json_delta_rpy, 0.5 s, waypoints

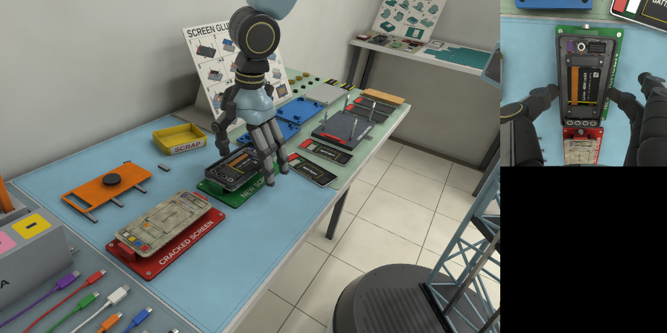R 666 -111 859, -1 0 -100, -77 63 1, 79, tips 0 -53 176, 30 95 176, 0 49 178, -30 95 176. Camera 740 554 1285, -12 -82 -56, -99 7 10

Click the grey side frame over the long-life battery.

{"arm": {"position": {"x": -0.2, "y": -0.4, "z": -3.4}, "rotation": {"roll": 0.0, "pitch": 0.0, "yaw": 0.8}, "grip": 0.42, "thumb": {"thumb_x": 0.0, "thumb_y": 9.3, "thumb_z": -0.7}, "index": {"index_x": 0.0, "index_y": 0.4, "index_z": 0.0}, "middle": {"middle_x": 0.0, "middle_y": -12.8, "middle_z": -1.4}, "ring": {"ring_x": 0.0, "ring_y": -0.1, "ring_z": 0.1}}}
